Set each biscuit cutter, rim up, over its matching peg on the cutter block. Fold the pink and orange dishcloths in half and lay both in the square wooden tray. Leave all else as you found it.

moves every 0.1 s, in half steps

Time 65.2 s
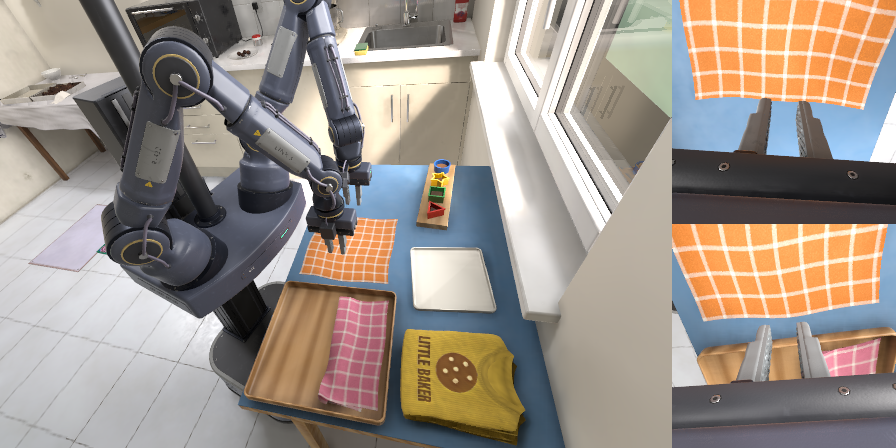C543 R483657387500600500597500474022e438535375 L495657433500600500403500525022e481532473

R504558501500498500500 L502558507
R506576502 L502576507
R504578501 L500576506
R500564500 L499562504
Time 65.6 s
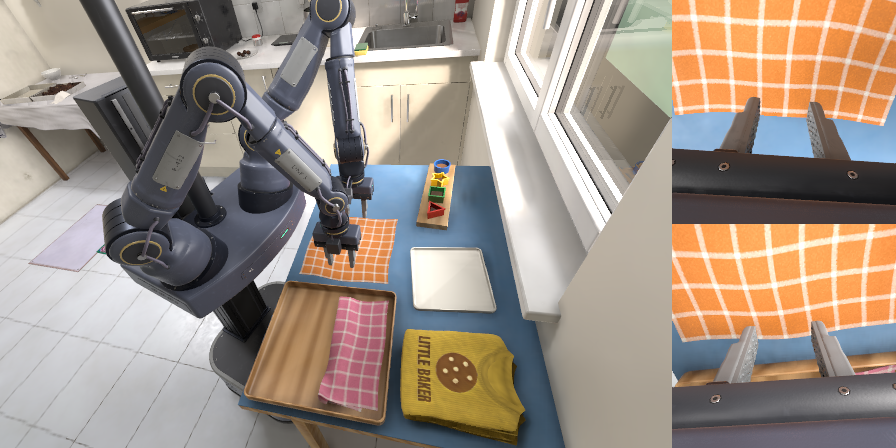C543 R484672387500600500597500475048e448544378 L496672435499600500403499525048e496542467

R497546501 L497544501e543540486
R497532501 L497532501e532534494
R498520499 L497520501e520522497
R498508499 L498508499e508510496
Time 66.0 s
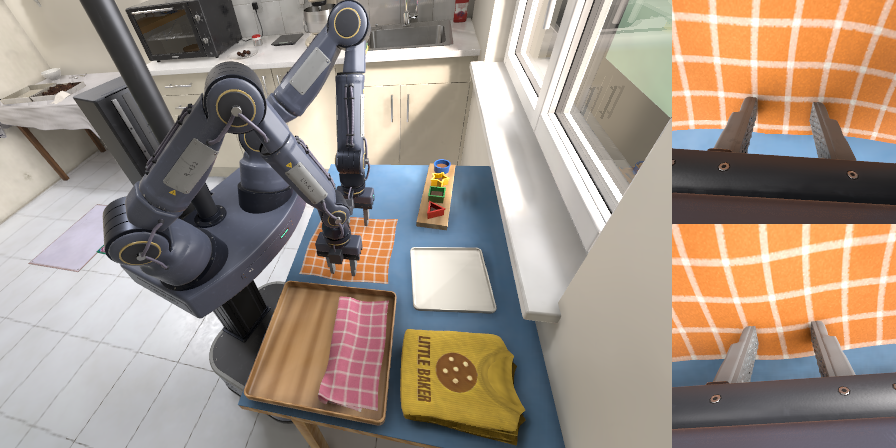C543 R484680387500600500597500475048e453549379 L496679435500600500403500525048e503549464

R498504499500498500500 L498504499500500500497
L498504499500498500490
L498504499500498500490
L498502499500500500506
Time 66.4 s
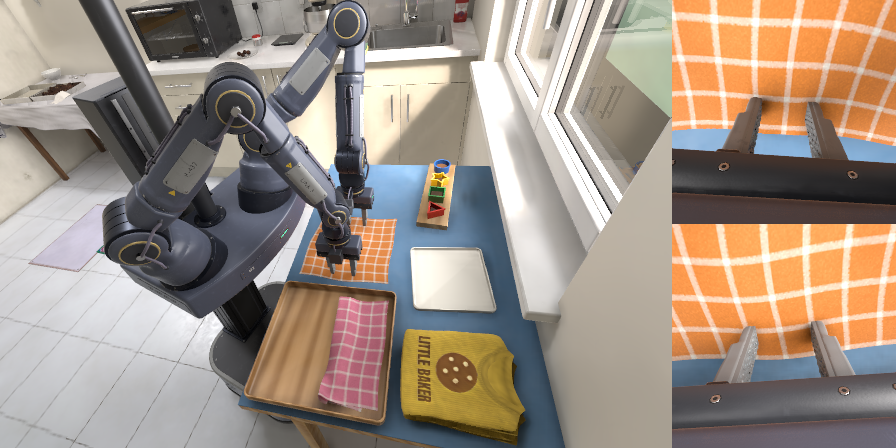C543 R484680387500600500597500476048e453550379 L496680435500600500403500524039e503549464

hold
hold
hold
R498504499500500500490 L498502499500500500490
R498504499500500500490 L498502499500500500490
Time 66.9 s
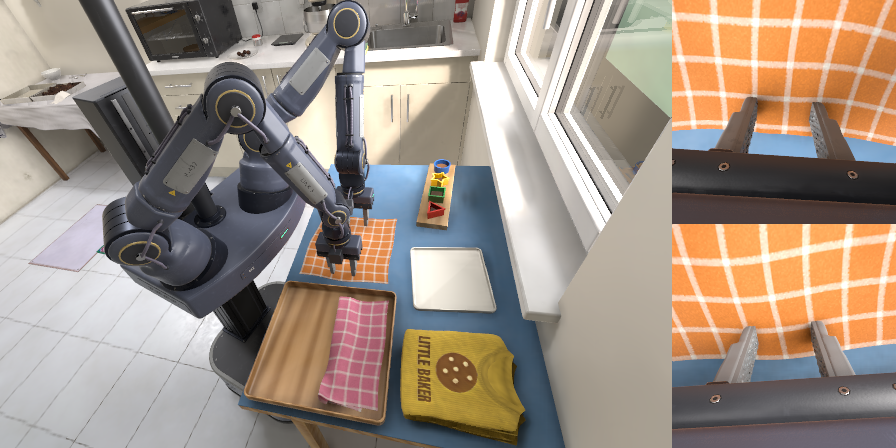C543 R484680387500600499597500475048e453550379 L496680435500600501403500525047e503549464

R498504499500500500490 L498502499500500500490
hold
R496504499502498501490 L498502499498500499490
R496504499502498501490 L498502499498500499490
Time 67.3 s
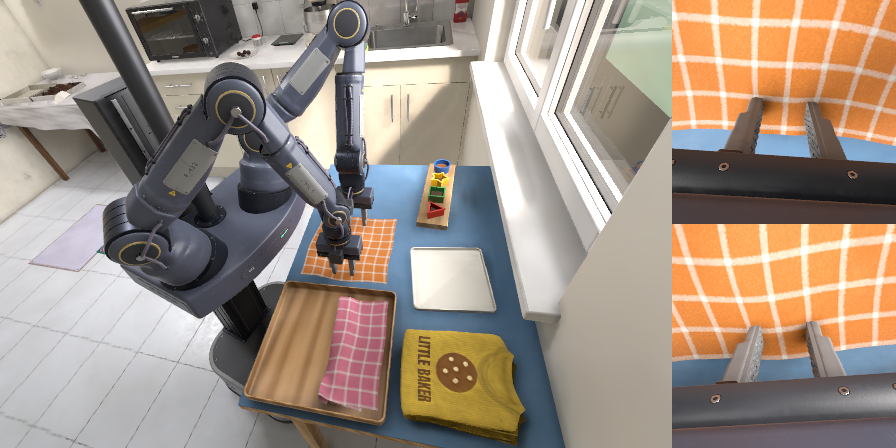C543 R484680387500600500597500476034e453550379 L496680435500600500403500525038e503549464

R496504499500500500490 L498504499500500500490
R496504501500500500490 L498504499500500500490
R496504501500500500490 L500502500500500500490
R496504499500500500490 L501502498500500500490
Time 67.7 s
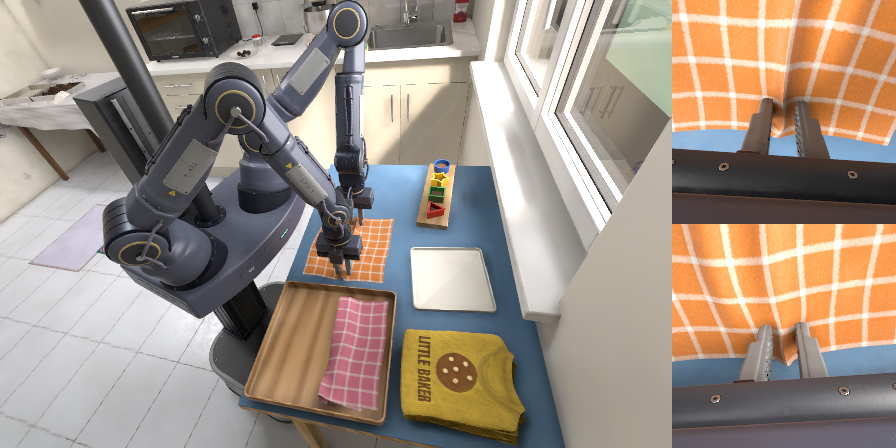C543 R484680388500600500597500476014e453550379 L496680435500600500403500525015e503549464

R496504499500500500490 L501504498500500500490
R496504499500500500494 L498504499500500500493
R496504499500500500494 L498502499500500500495
hold
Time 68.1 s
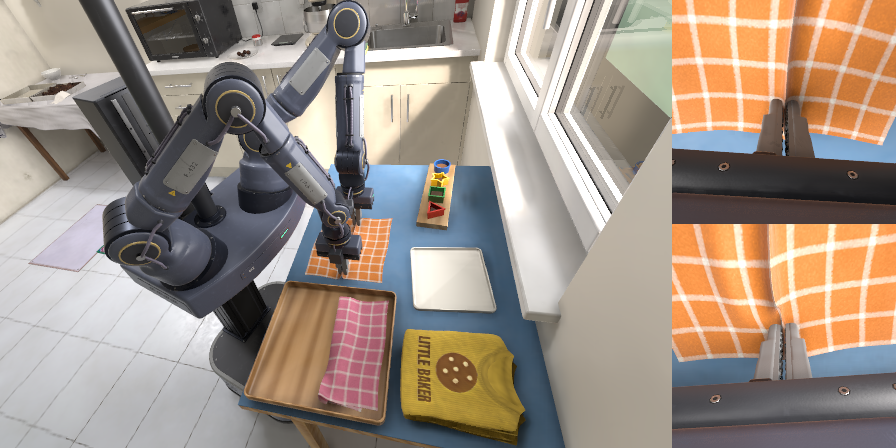C543 R484680388500600500597500476003e453550379 L496680435500600500403500524003e503549464

hold
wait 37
R499480497 L500478500
R498452499 L498452499
R497426501e457452495 L496428499
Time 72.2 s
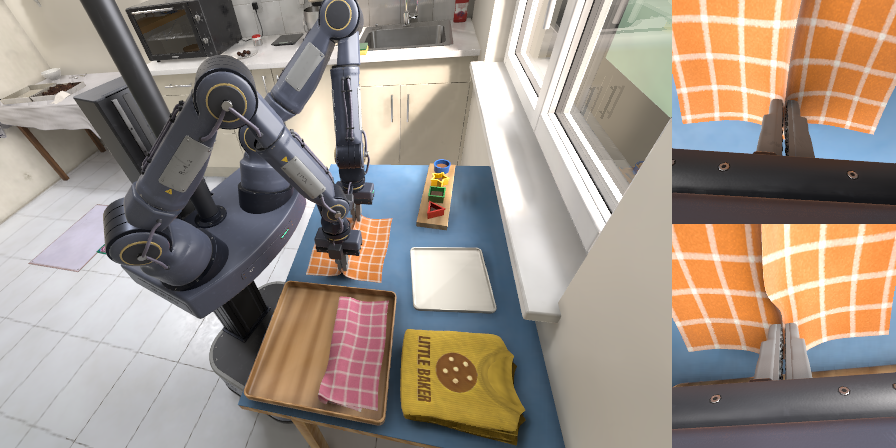C543 R484673388500600500597500476003e450546378 L496673435500600500403500524002e498544465

R497412501e450446492 L496414499
R497410501e447448487 L497408497
R498408499e446452485 L496408494
R496408499 L494408494
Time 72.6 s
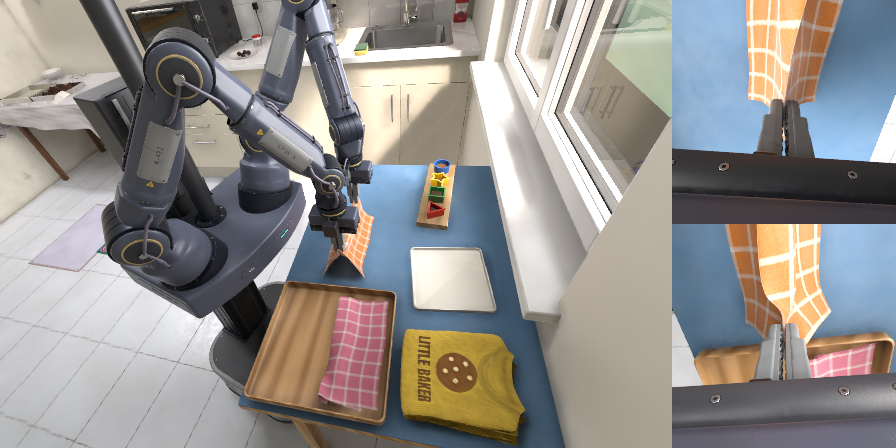C543 R484654388500600500597500476003e438535376 L496654434500600500403500524002e479531473

R491412490 L490412488
R476428468 L474426465
R459448443 L456446439
R446472425 L445472423
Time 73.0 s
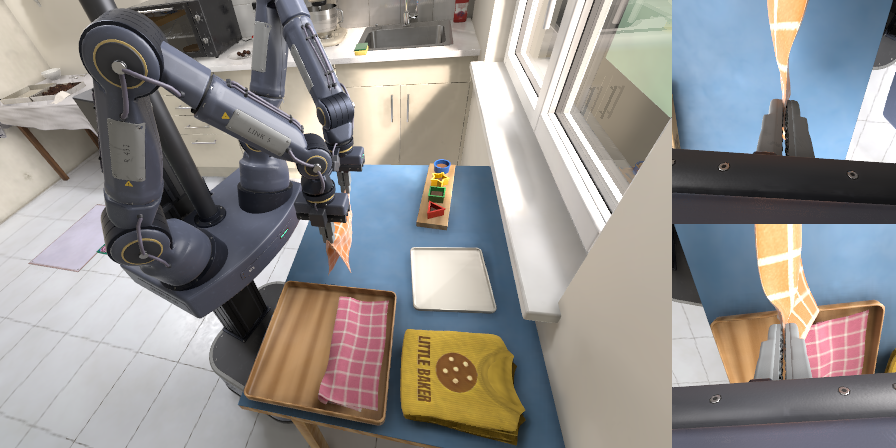C543 R478640379500600500597500476003e426526368 L489640425500600500403500524002e464525474

R437488416 L437490416
R436498413500498500500e454482451 L435498415499498502500
R435500410 L432500412
R436500411 L434500412498498499500
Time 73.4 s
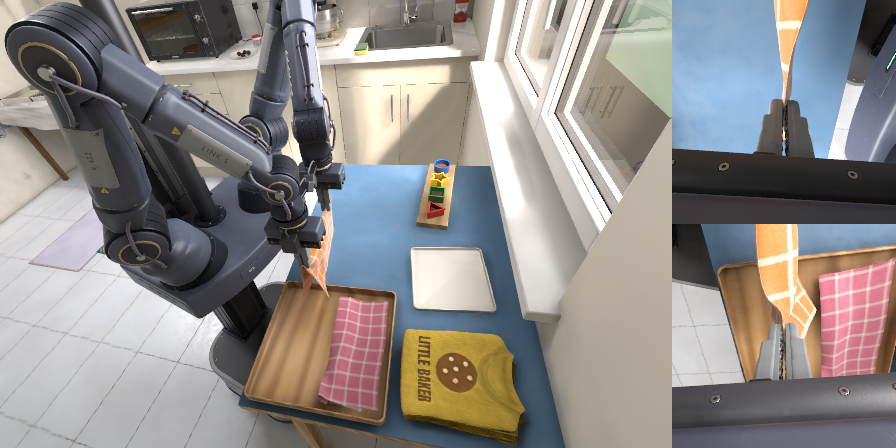C543 R465639361501600500597500477003e415522357 L476639407500600501403500524002e474527465

R436500413499498502500 L434500412
R436500413 L434498412
R434500412 L434500412499498502500
R434500412 L436500413e523520402
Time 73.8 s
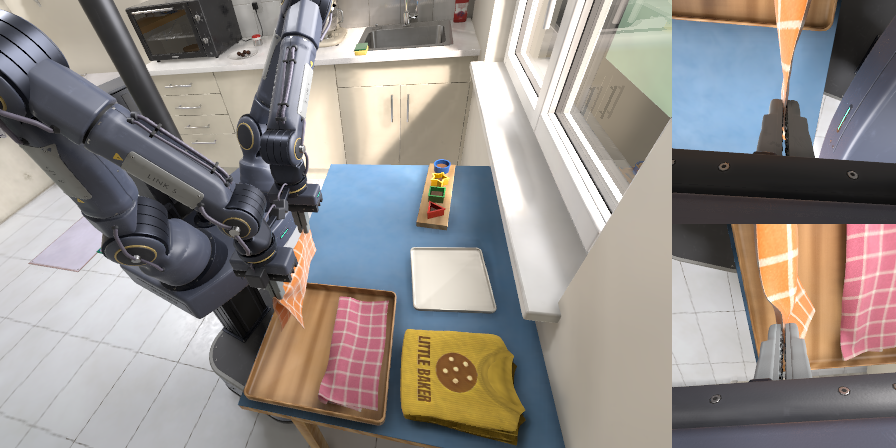C543 R452639342500600501598500478003e404520346 L463639389500600501403500522002e482529447

R436500413 L435500415e512522402
R436498413498498499500 L435498415e499520402
R440498419 L437498420498498499500e490518409
R452500434 L449500435e488516428
